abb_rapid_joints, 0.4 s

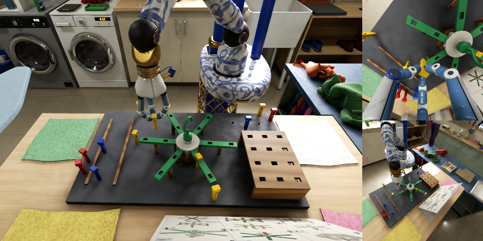R joints 63 36 37 86 -23 63 -41, 468 -317 170, 3 -1 -100, 94 33 3, 14, tips 0 -13 146, 13 7 146, -15 8 146. Torso joints 532. Base. Camera 965 -214 614, -73 -2 -69, -2 100 -1
MoveAbsJ [63.1,36.2,37.0,86.4,-22.8,63.4,-41.3], vmax, fine, tool0;
g_MoveTo 13.7;
Set_thumb [0.0,-12.7,145.9];
Set_index [13.1,7.2,146.2];
Set_middle [-14.8,8.3,146.2];
Set_torso [531.6];
Set_base [0.0,0.0,0.0];

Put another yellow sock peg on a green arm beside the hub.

MoveAbsJ [65.6,27.5,40.8,103.3,-20.0,54.4,-43.6], vmax, fine, tool0;
g_MoveTo 0.0;
Set_thumb [0.0,-8.2,143.7];
Set_index [6.2,4.1,143.0];
Set_middle [-8.0,5.1,143.0];
Set_base [0.0,0.2,0.0];
